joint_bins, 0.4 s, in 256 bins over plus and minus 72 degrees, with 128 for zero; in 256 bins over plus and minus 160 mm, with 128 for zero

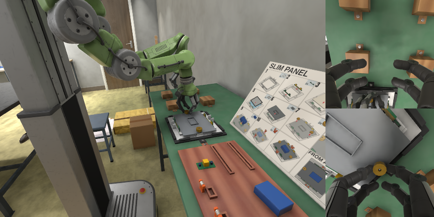R joints -38 12 19 59 149 101 48, 462 100 33, 7 7 -99, -75 66 -1, 21, tips 18 -18 147, 18 19 146, -18 10 144, -18 -10 144. L joints 10 -3 22 87 129 136 -53, 460 267 98, 0 0 -100, 99 13 0, 45, tips 19 30 130, 18 -30 130, -18 -30 130, -18 30 130. Torso joints 836. Base. Camera 303 -667 411, 3 91 -42, 99 -7 -8

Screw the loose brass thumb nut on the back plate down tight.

127 132 123 129 118 133 214 14 128 126 128 128 131 129 128 130 129 128 125 129 128 128 128 128 128 128 128 90 128 128 128 128 128 128 128 128 128 128 128 128 128 128 128 128
